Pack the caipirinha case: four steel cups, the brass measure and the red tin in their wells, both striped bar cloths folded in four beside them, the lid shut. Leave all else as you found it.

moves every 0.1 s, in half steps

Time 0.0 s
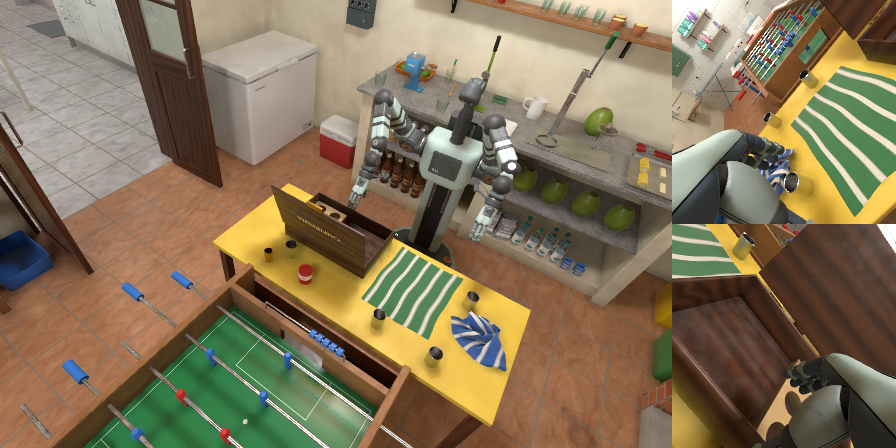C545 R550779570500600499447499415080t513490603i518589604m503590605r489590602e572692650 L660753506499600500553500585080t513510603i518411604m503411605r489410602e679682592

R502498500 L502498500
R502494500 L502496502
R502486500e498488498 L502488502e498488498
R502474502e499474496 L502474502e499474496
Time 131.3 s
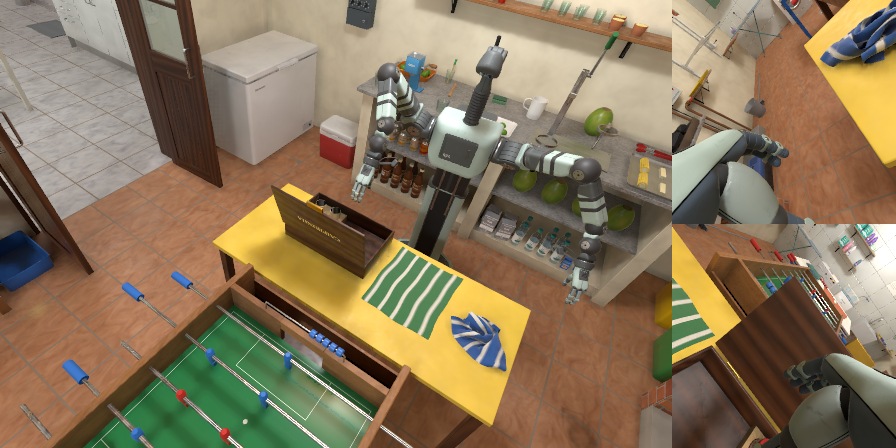C545 R549737535500600500451499413080t513490603i518589604m503590605r489590602e565650617 L751782457499600500522500598071t512503604i520419606m505418605r492466555e737679518

B500511499
B500506499
hold
hold
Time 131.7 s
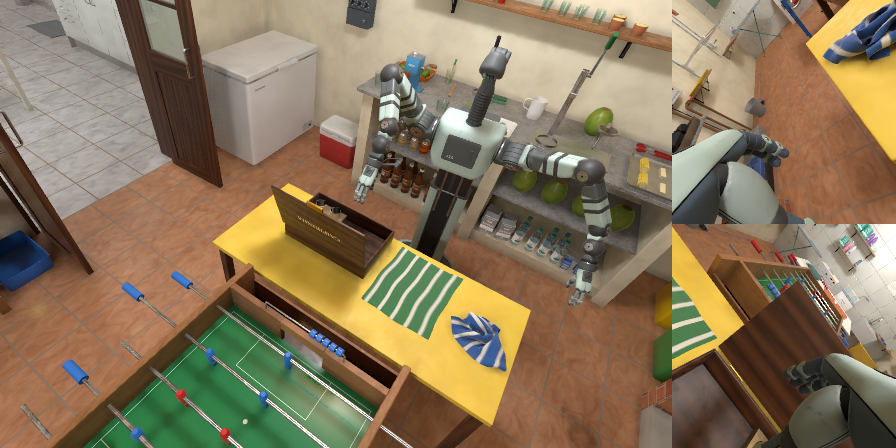C545 R551737534500600500450499413080t513490603i518589604m503590605r489590602e568650615 L752782456499600500522500598071t513503604i520419606m505418605r492466555e740678516

hold
hold
hold
hold
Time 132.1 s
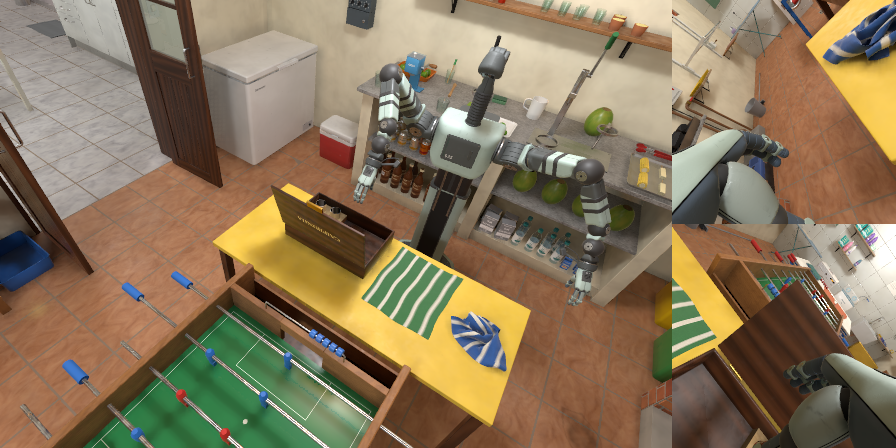C545 R550737534500600500450499413080t513490603i518589604m503590605r489590602e568650615 L752782456499600500522500598071t513503604i520419606m505418605r492466555e740679516

Lt500501500i500499500r500500501
Lt500503500i499497500m500498500r499501510
Lt500506499i498494499m499495500r499494531
Lt500507499i498494499m499493500r497465545
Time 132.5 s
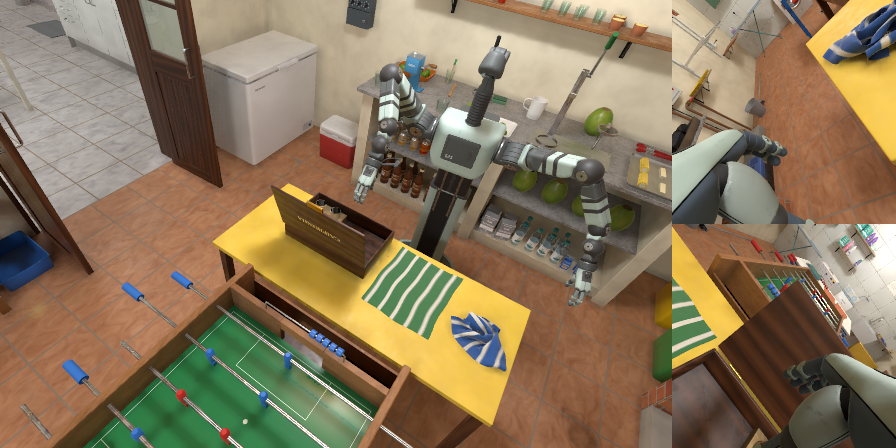C545 R550738534500600500450500413080t513490603i518589604m503590605r489590602e568650615 L752782456499600500522500598079t512507604i519414605m505415606r491466576e740679516

Lm499494500r499450537
Lr499454516
Li500499500r500476502
Lr500486498
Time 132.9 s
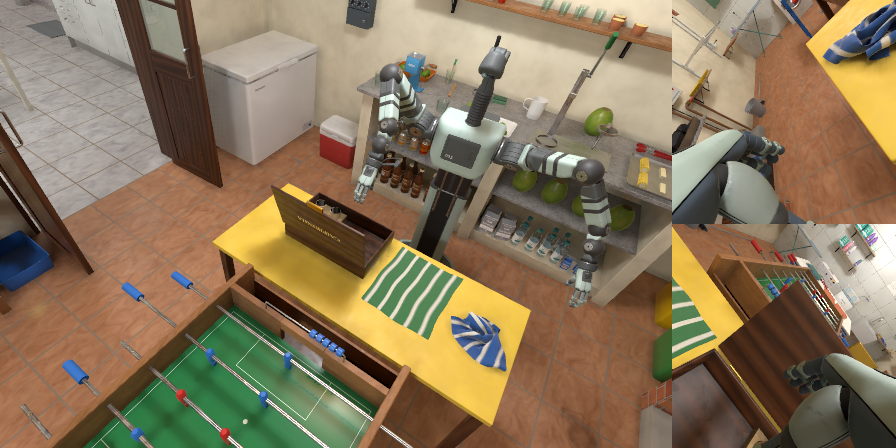C545 R551737534500600500450500413080t513490603i518589604m503590605r489590602e568650615 L752782456499600500522500598080t512511603i518411604m504411606r490416603e740679516

R500502502t500501500i500499500m500499500r500499500 L495498503t500499501i500501501m499501500r500498499
R508520491496500501500t500504501i500496501m500495500r500495500 L473502504500502500500t500495501i500504501m499504500r500504499
R517542477493500503500t500508501i500492501m500492500r500492500 L446508505500506500500t500492502i500508501m500508500r500510499
R526564463491500502500t500510501i500490501m500490500r500490500 L421512506500510500500t500489501i500510500m500510499r500511500
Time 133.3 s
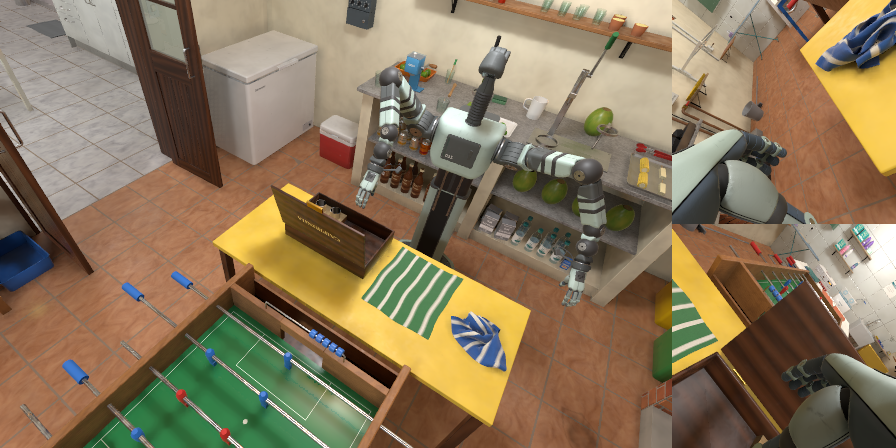C545 R553744530498600496450496413075t513495604i518583605m503584605r490584602e567652611 L744783456499600500525500597076t512505604i518418606m503416605r490420602e737678515

R532580454488498500500t500511500i500489500m500489500r500489500 L401516504498512500500t500490501i500510500m500511500r499511500
R532588454488498498500t500511500i500490500m500489500r500489500 L395520505498512500500i500510500m500511500r500511500
R532588456492500498500t500511500i500490500m500489500r500489500 L394518509500510500500t501496499i500510500m500511500r500505500
R538586453t500504500i500498500m500499500r500494500 L392516508500510500500t500497498i500505500m500505500r500505500
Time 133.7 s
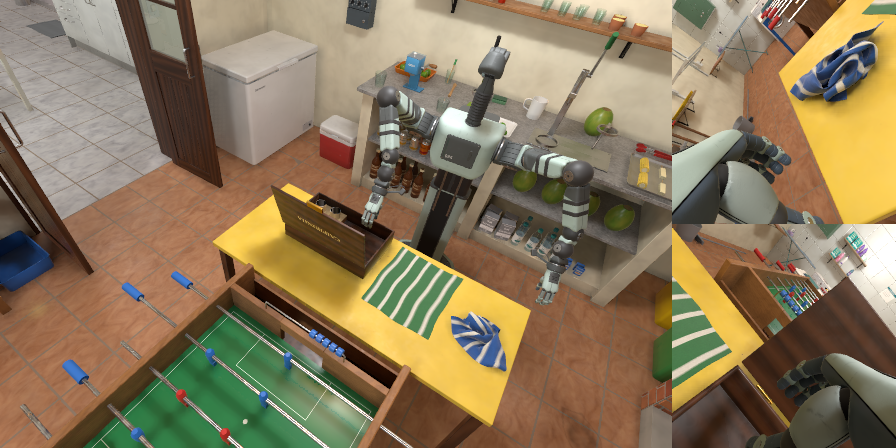C545 R561764519499600490451491413049t513508605i518570606m503570605r490570602e566663593 L720788457500600500533500594053t513496605i518431605m503430605r490431602e727678511

R544580448t501516498i500492499m500496499r500495500 L394518507500510500500t500494499i500504500m500505500
R550572445500500502500t500501500i500498500m500498500r500499500 L396518507500510500500t500491500i500503500m500504500
R555568444501502504500t500502500i500496500m500495500r500497500 L394518507500510500500t500495500i500505500
R555572450504504503500t500504500i500496500m500498500r500498500 L394518507500510500500t500501500i500501500m500501500
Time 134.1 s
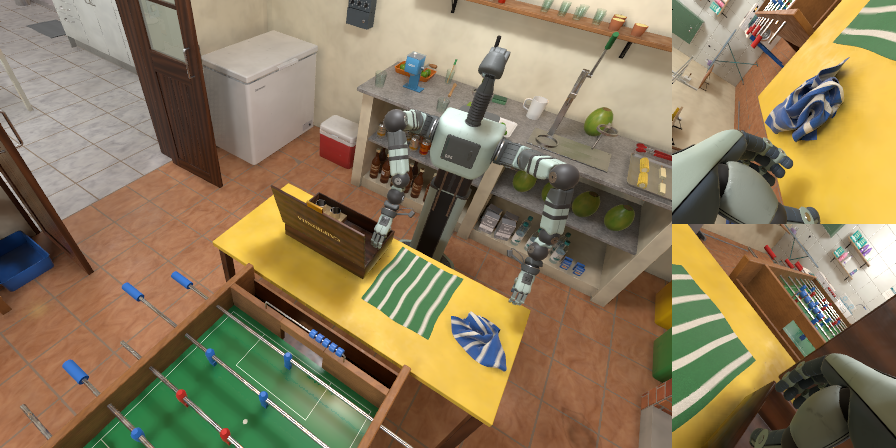C545 R572780506498600491450491414041t513513604i518566605m503568605r490567602e573676574 L697792458500600500540500591042t513489605i518435605m503434605r490434602e713679507

R552580456506506501500t501518496i500489498m500496499 L394516507500512500500t500499500i500501500m500501500
R544586464509510498500t500499500i500501500m500498500 L394516509500512500500t500493499i500503499m500502499
R538588473511512496500i500503501 L392518508498510500500t501483498i500509499m500505499
R528580485509510496500i500506501 L392516508498510500500t500499500i500499500m500499500
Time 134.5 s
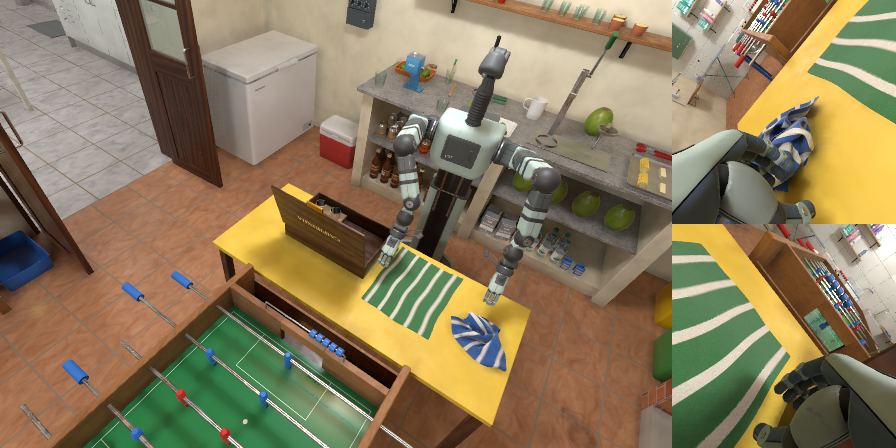C545 R582800498499600499444499417036t513516604i518565606m503565605r490566602e584694561 L673797459500600500548500588029t513480604i518440605m503437604r490434602e698683506

R516566493505506497500 L394516509500510500500m500498501
R506554499 L392516508500510500500
R502540502 L396514509500510500500
R499522504 L396514509500510500500
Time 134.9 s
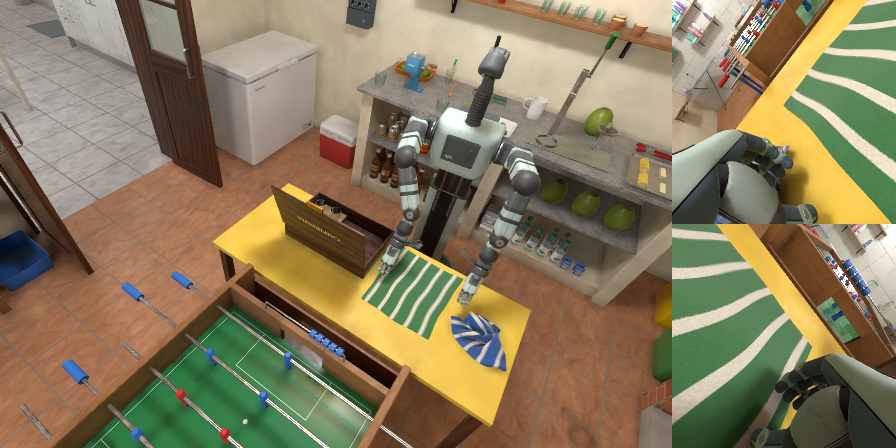C545 R583811497500600500442500419039t513513604i518566605m503565605r490566602e588706559 L649801460500600500555500584039t513487605i518435605m503434605r490434602e684689507

R500506502 L398516507500510500500
L423524506
L452534504500504500500
L477538503
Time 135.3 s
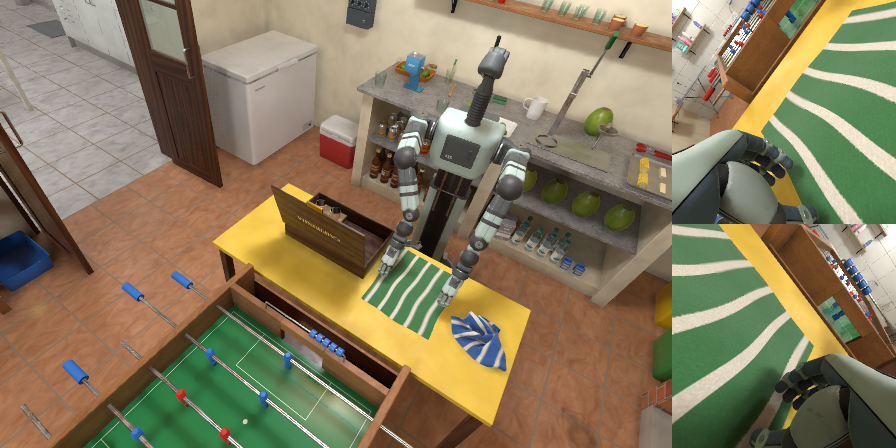C545 R583812497500600500442500418040t513513604i518566605m503565605r490566602e588707559 L634807461500600501558499581040t513487605i518434605m503434605r490434602e674697509

L493536503
L500522502
L502506502
hold
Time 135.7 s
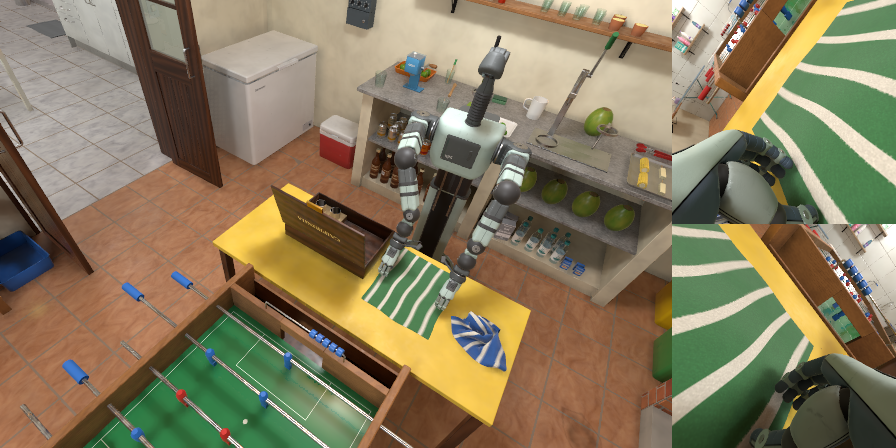C545 R583812497500600500442500418040t513513604i518566605m503565605r490566602e588707559 L634812461500600501558500581040t513487605i518434605m503434605r490434602e673703509

L502498502
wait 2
R499498504
L502498500
hold
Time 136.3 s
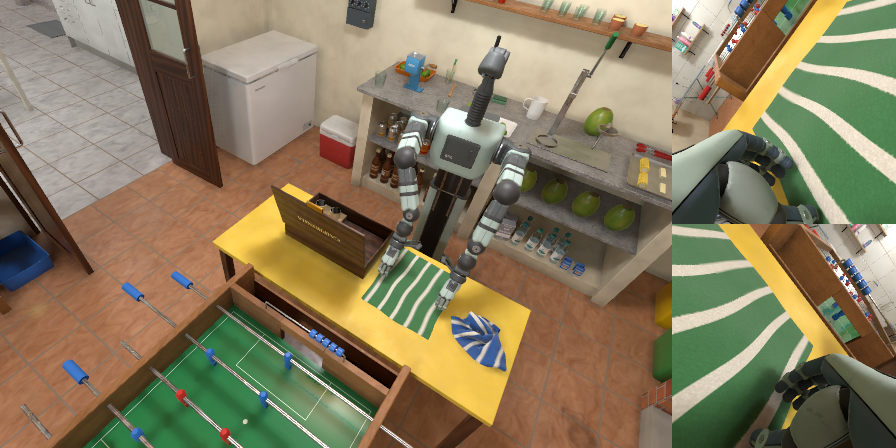C545 R583811497500600500442500418040t513513604i518566605m503565605r490566602e588707559 L634812461500600500558500581040t513487605i518434605m503434605r490434602e673703509

R501498504
hold
hold
R500500502 L500500502
R500506502 L499506504
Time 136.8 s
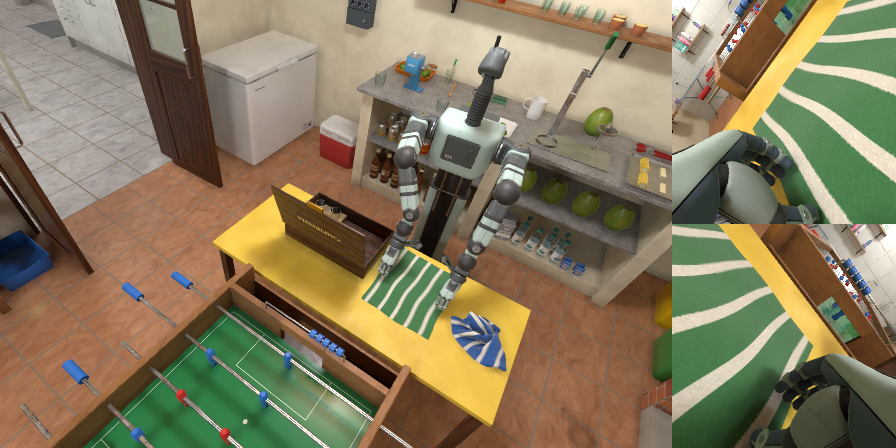C545 R583812498500600500442500418040t513513604i518566605m503565605r490566602e588707559 L634812461500600500558500581040t513487605i518434605m503434605r490434602e673703509

R500510502 L499508504
R500510502 L500508502
R502510502 L502506502
R502510502 L501506504
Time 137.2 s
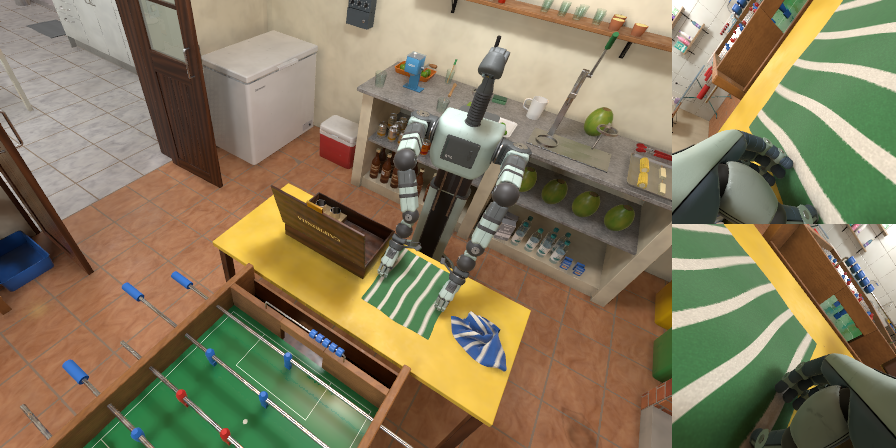C545 R583814497500600500442500418039t513513604i518565605m503565605r490566602e588709558 L634814461500600501558500581040t513487605i518434605m503434605r490434602e673705509

R501508504 L502506502
L500508502
Rm500501501 L500508502
hold
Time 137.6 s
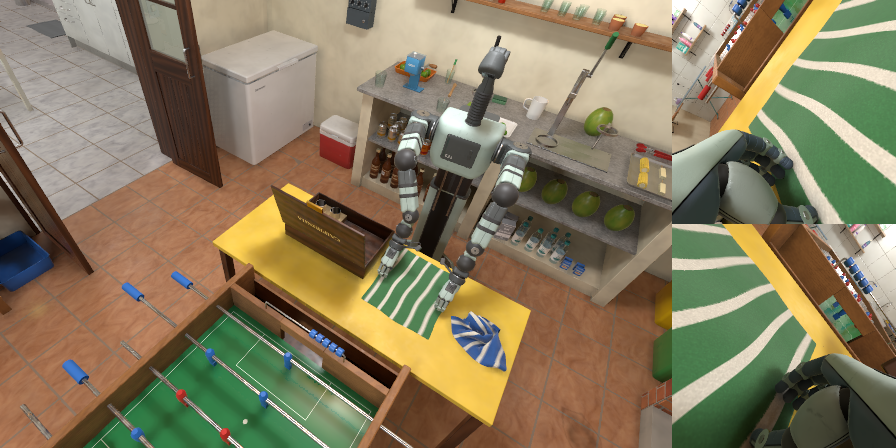C545 R583814497500600499442499418039t513513604i517565605m503565605r490566602e588710558 L634814461500600500558500581040t512487605i518435605m503435605r490434602e673706509

hold
Rt500503500i500497500m500498500r500497500 Lt500496500i500503500m500503500r500503500
Rt500505500i500495500m500496500r500495500 Lt500494500i500505500m500504500r500505500
Rr500495500 Lm500504500r500505500
R503506505i500495500m500496500r500495500 Lt500495500i500505500m500504500r500505500
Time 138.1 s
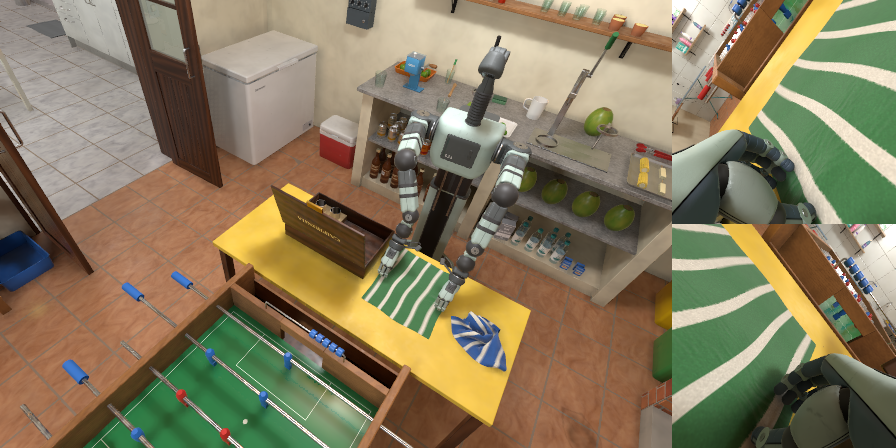C545 R583814497500600499442499418034t513516604i517562605m503562605r490561602e588710558 L634814461500600500558500581033t512484605i518439605m503439605r490439602e673706509

Rt500504500i500495500m500496500r500495500 Lt500495500i500505500m500504500r500505500
R501506504t500504500i500495500m500496500r500495500 Lt501495500m500504500r500505500
Rt500504500i500495500m500496500r500495500 Lt501495500i500505500m500504500r500505500
Rt500505500i500495500m500496500r500495500 L503506505t501494500i500505500m500504501r500505500
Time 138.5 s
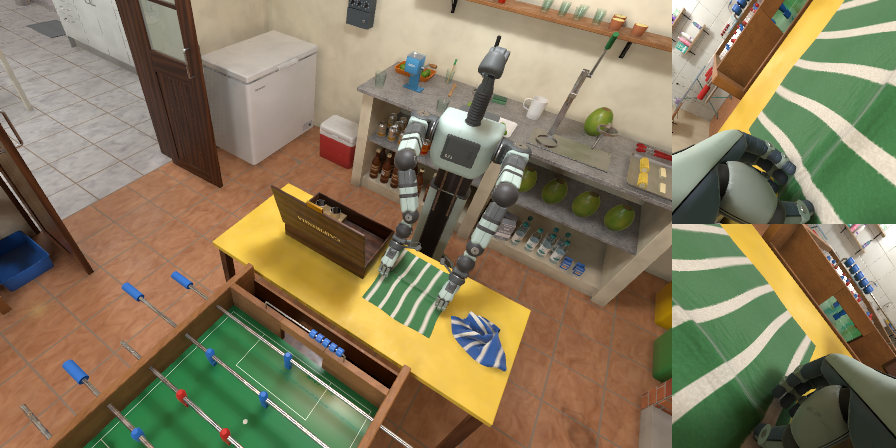C545 R583814497500600499442499418027t513518605i517558605m503557605r490555602e588710558 L634814461500600500558500581026t512482605i518443605m503443605r490445602e673706509

Ri500495500m500496500r500495500 Lt500494499i500505500m500504500r500505500
R501504504t500505500i500494500m500496500r500494500 Lt500494500i500505500m500505500r500505500
Rt500505500i500494500m500496500r500494500 Lt500494500i500505500m500505500r500506500
R501506504t500506500i500494500m500496501r500494500 Li500505500m500505500r500506500
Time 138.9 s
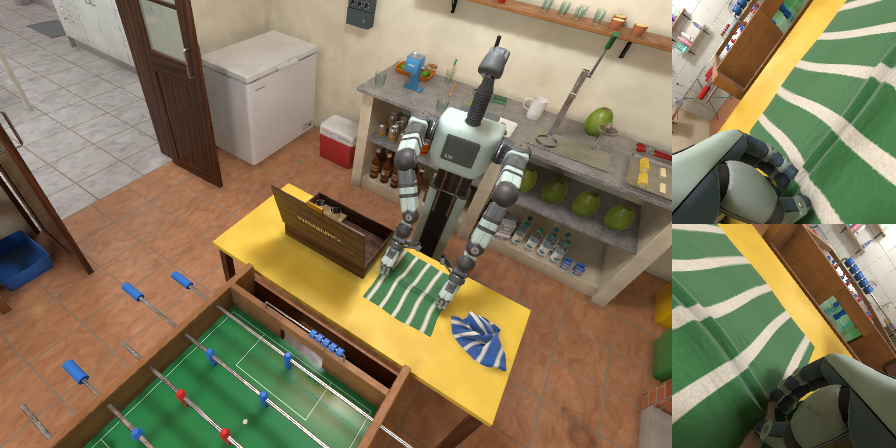C545 R583814497500600499442500418018t512522605i517553606m503553605r490548602e588710558 L634814461500600500558500581016t512477605i518449605m503449605r489451602e673706509

Rt500506500i500493500m500496501r500494500 Lt500493500i500506500m500505500r500506500
Rt500506500i500493500m500495500r500494500 L504506503t501493499i500506500m500505500r500506500
Rt500507499i500493499m500494499r500494500 Lt500493499i500506500m500505500r500506500
Rt500507500i500492499m500494500r500494499 Lt500493499i500507499m500505500r500506500
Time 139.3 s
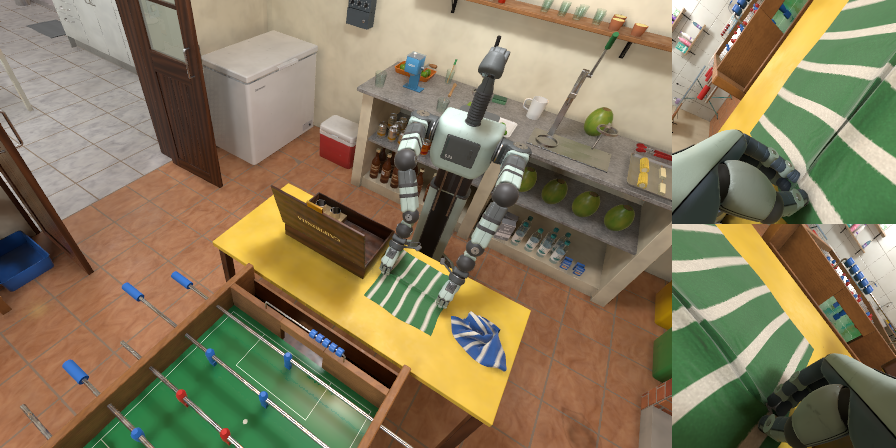C545 R583814497500600499442500418006t512527605i517546606m503547605r490541603e588710558 L634814461500600500558500581005t513472605i518454606m503454605r489458603e673706509

Rt500507500i500492499m500495500 Li500507499m500505500
Rt500503500i500493499m500495500 Lt500498500i500502500m500505500
R499506506t500501499i500494498m500494499r500499500 Lm500506499
Rm500493499 Lt500493498i499505498m500502499
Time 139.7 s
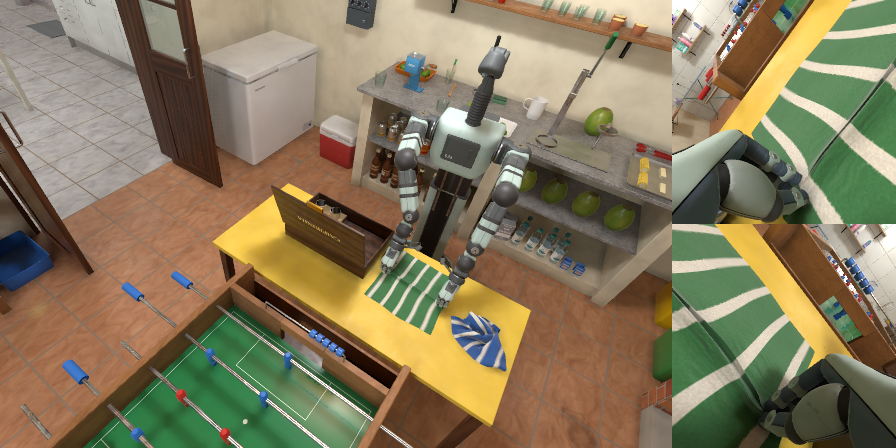C545 R583814497500600500442500418000t513528605i518540605m503542606r489538602e588710558 L634814461499600500558500581002t513472605i518456606m503458606r489461603e673706509

Rt500510497m500499499 Lt501486496i499508497m500503498
Rt500517495i499496498m500499498 Lt502481493i499511495m501504497
Rt501523493i499493497m501498498 Lt502480493i499512495m501505497
Rt501521493 L504506503
hold
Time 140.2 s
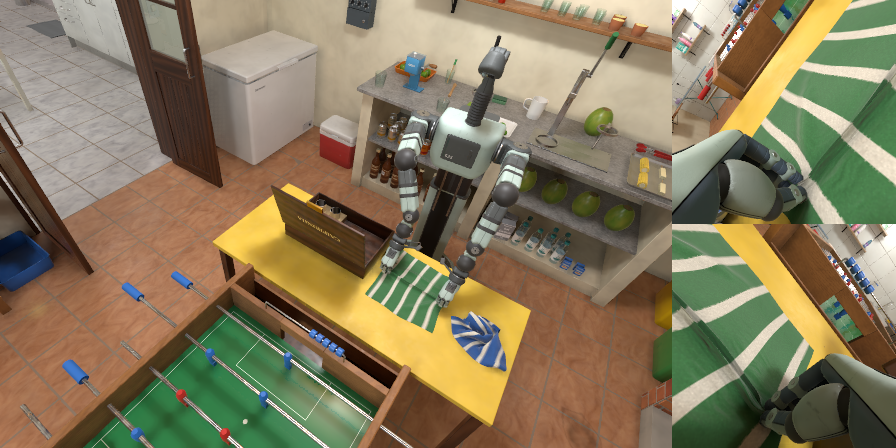C545 R583814497500600500442500418000t514531605i518540605m504543605r489538602e588710558 L634814461500600500558500581000t513469605i519457606m504458605r489461603e673706509

Rm500495497
Rt501520492i498491496
hold
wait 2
R497480504 L503482505
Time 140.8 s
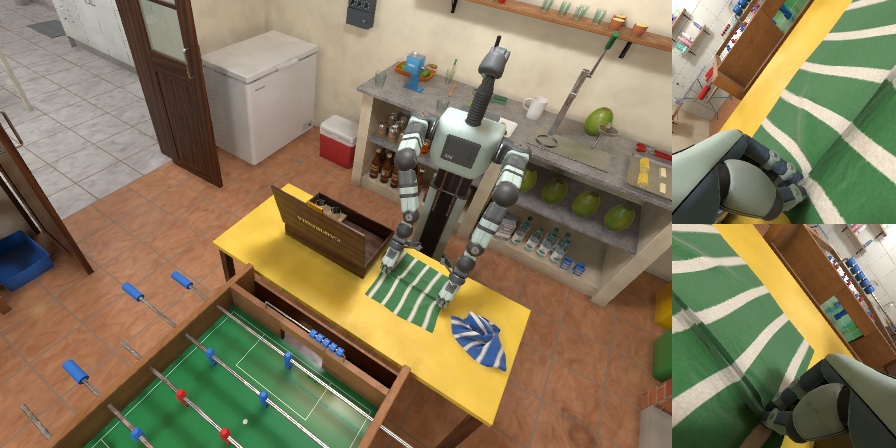C545 R583814497500600500442500418000t512531605i515540605m503542605r489538602e588710558 L634814461499600500558500581000t513469605i519457606m504458605r489461603e673706509

R497454504 L503454507
R500430502 L501428504
R501418504 L501418506498498500500
R500412500500502502500 L500412502
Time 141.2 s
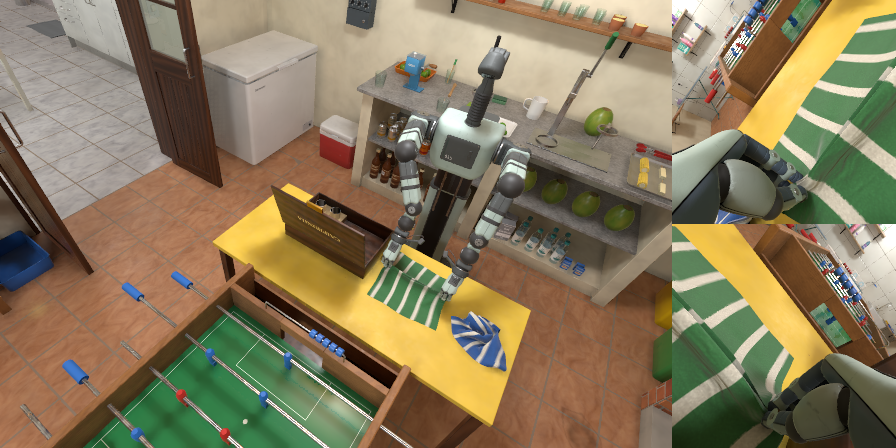C545 R583800497500600500442500418000t512531605i515540605m503542605r489538602e587697560 L633801461500600500558500582000t513468605i519457606m504458605r489461603e674692510

R497418495 L496416499500500498500
R490420488 L490418490
R487422483 L485420485
R486424481 L483424482
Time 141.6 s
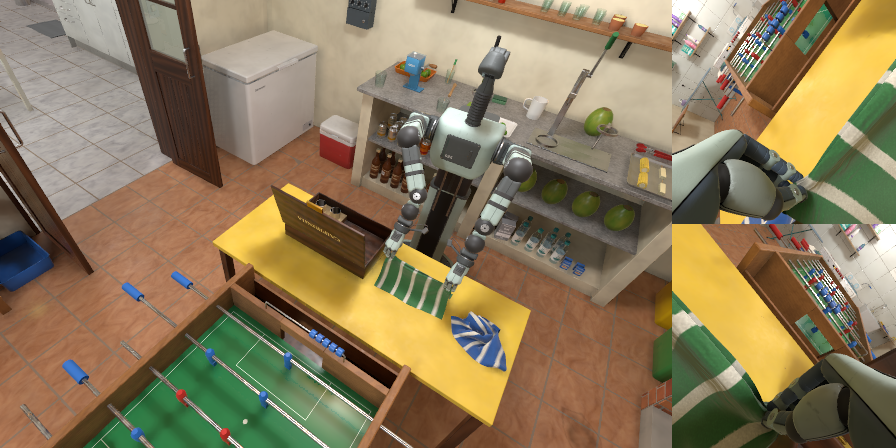C545 R581782494499600500442500419000t512531605i515540605m503542605r489538602e587685563 L631782459500600500558500582000t513468605i519457606m504458605r489461603e675679514

R486426481 L486426481
R487440483 L489440485
R490456488 L490456490
R495476495 L495478495
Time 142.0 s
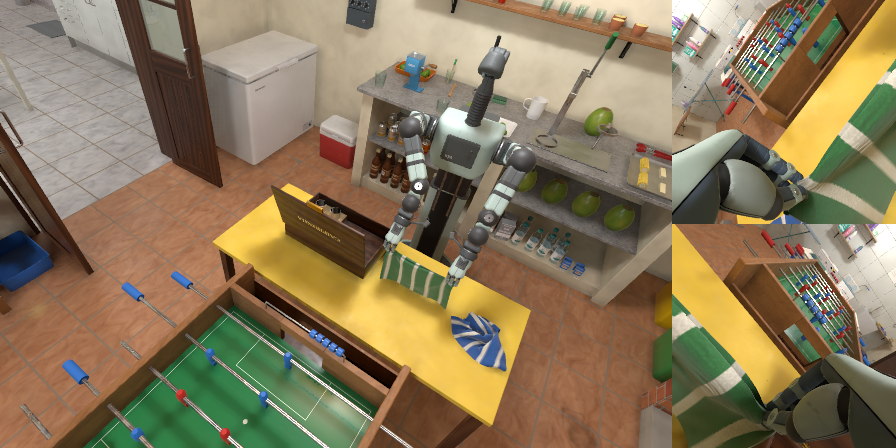C545 R579769490500600500442500419000t512531605i515540605m503542605r489538602e587678565 L629769455500600500558500582000t513468605i519457606m504458605r489461603e676673517

hold
hold
L500498502
hold
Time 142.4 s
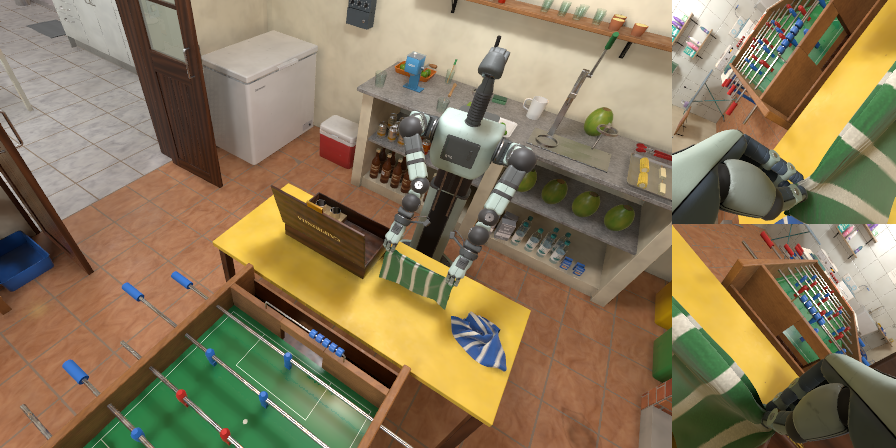C545 R578768490500600500442500419000t512531605i515540605m503542605r489538602e587677566 L628769455500600500558499582000t513468605i519457606m504458605r489461603e677673517

hold
R501500504 L501498504
hold
hold
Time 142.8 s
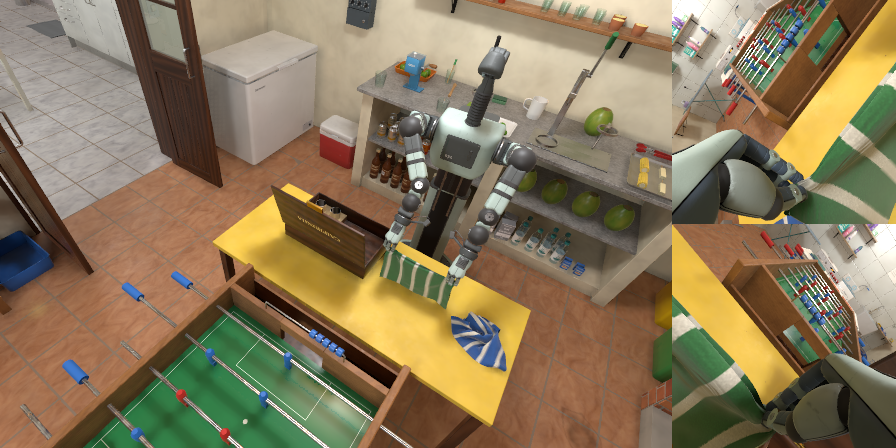C545 R579769490499600500442500419000t512531605i515540605m503542605r489538602e587677566 L628769455500600500558500582000t513468605i519457606m504458605r489461603e677672517

hold
R499498504
hold
hold
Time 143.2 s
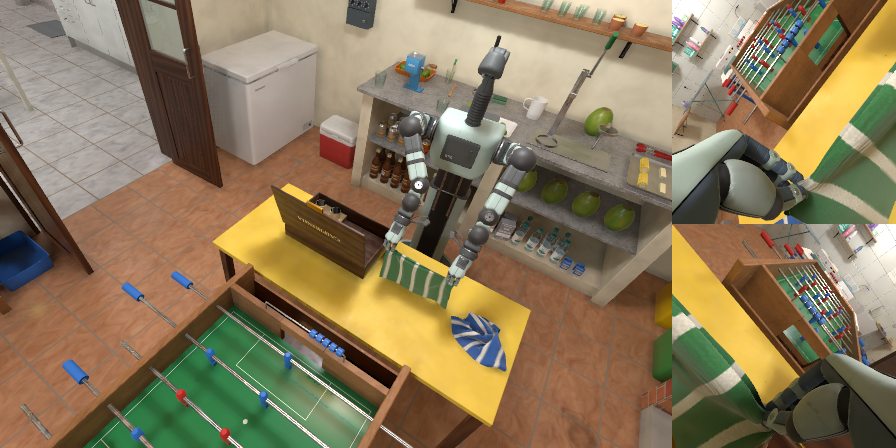C545 R578769490499600500442500419000t512531605i515540605m503542605r489538602e587677566 L628769455500600500558500582000t513468605i519457606m504458605r489461603e677672517

hold
hold
R504520509 L503520507
R509542514 L507540514
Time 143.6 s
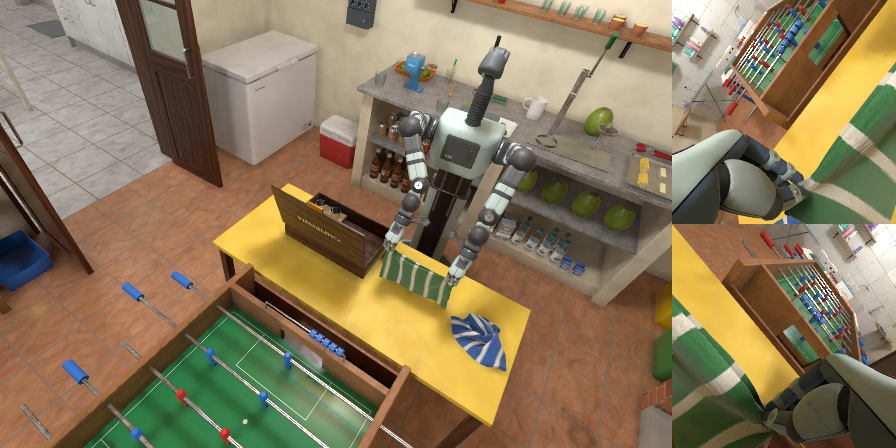C545 R579770491499600500442500419000t512531605i515540605m503542605r489538602e587678565 L628770455500600500558500582000t513468605i519457606m504458605r489461603e676673517

R517550526 L517550526
R525550538 L527550538
R533546548 L535546548
R538544555 L538542553
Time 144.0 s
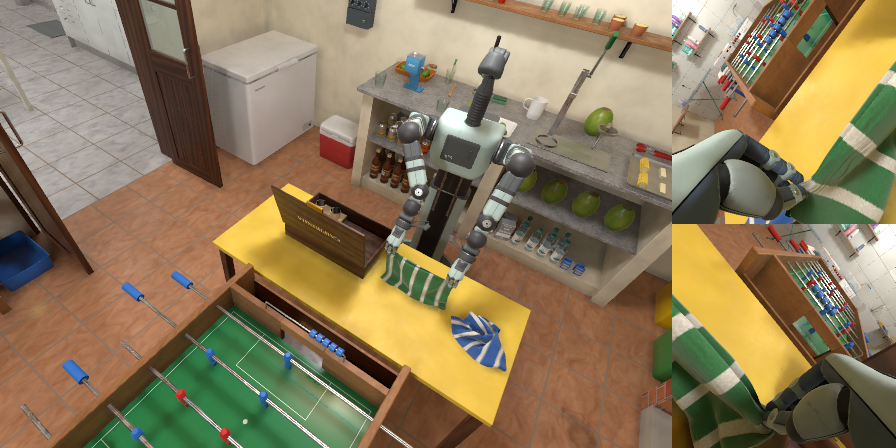C545 R584782498500600500442500419000t512531605i515540605m503542605r489538602e587682564 L634782463500600500558500582000t513468605i519457606m504458605r489461603e677676515

R538542555e497520493 L538542555
R538542555 L538544555
R536546554 L538544553
R538546555 L538544553
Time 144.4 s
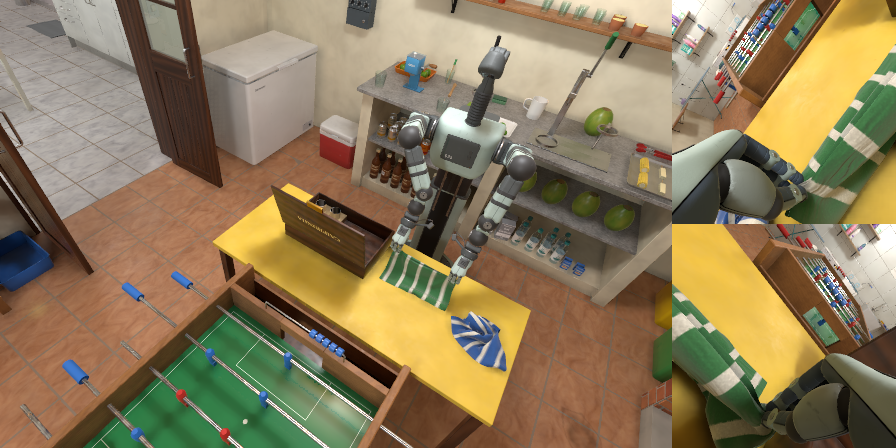C545 R592792510500600500442500419000t512531605i515540605m503542605r489538602e588686562 L642792474500600500558500582000t513468605i519457606m504458605r489461603e678678513

R536542552 L538542553
R538542555 L538544555
R538544555 L536544554
R536544552 L536542552
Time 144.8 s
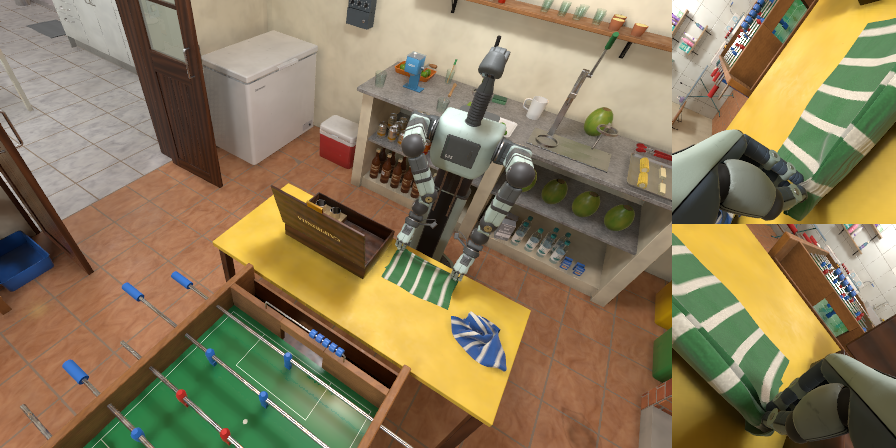C545 R601802521500600500442500419000t512531605i515540605m503542605r489538602e592693558 L650802486500600500558500581000t513468605i519457606m504458605r489461603e678684511

R533542550 L535540550
R528536543e506548493 L528536543
R522532533e490550500 L520532531
R514526523 L514526521
